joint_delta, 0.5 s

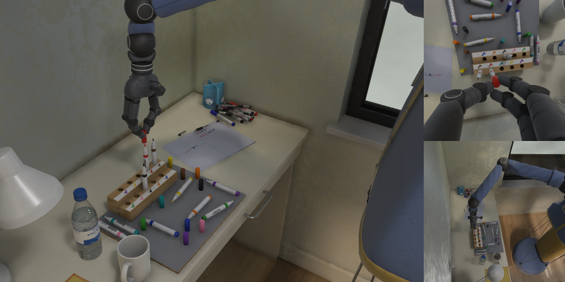R joints 89 35 -106 83 -70 6 62, 853 -215 216, -3 11 -99, 23 97 10, 0, tips 0 -12 177, 15 16 179, -15 2 175. Torso joints 865. Base. Camera 151 670 922, 39 -74 -56, -87 -48 3

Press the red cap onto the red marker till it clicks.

R491497497493505493496500t500511495i500483493m500498499
